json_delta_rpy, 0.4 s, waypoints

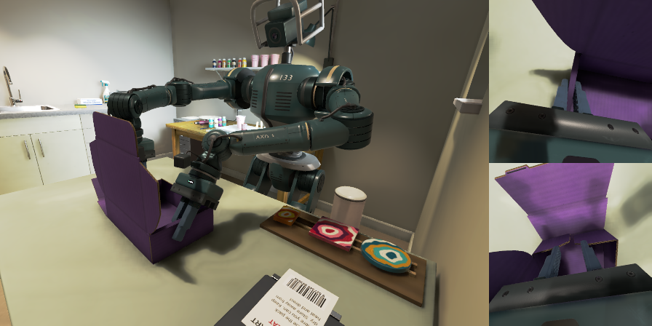R 616 -83 72, 2 1 -100, -100 0 -2, 39. L 640 144 44, 63 6 -77, -2 -100 -9, 12. Base. Camera 865 505 342, -73 -60 -32, -64 76 4

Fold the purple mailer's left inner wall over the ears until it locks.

{"right": {"position": {"x": 0.5, "y": -0.1, "z": -16.5}, "rotation": {"roll": -0.1, "pitch": 1.2, "yaw": 0.5}}, "left": {"position": {"x": 2.2, "y": 1.0, "z": -36.9}, "rotation": {"roll": 2.7, "pitch": 0.9, "yaw": 1.1}, "grip": 0.15}, "base": {"forward": 0.0, "left": -0.1, "turn_left": 0.0}}
